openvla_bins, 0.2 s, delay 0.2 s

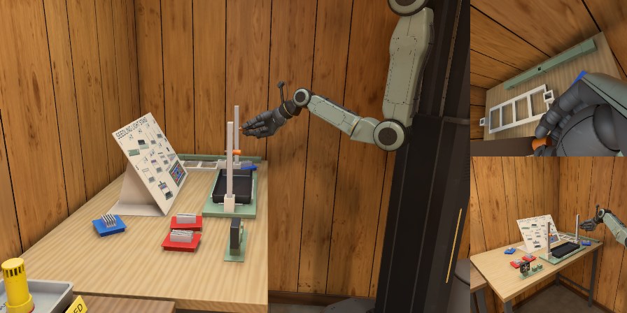R 43 -113 1449, -95 30 -6, 7 41 91, 7, tips 19 41 148, 31 67 151, 9 67 150, -14 52 68. Base. Camera 489, 1 -96 -27

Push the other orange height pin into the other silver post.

126 128 128 127 128 127 0 128 128 128 128 128 128 128 128 128 128 128 128 128 128 128
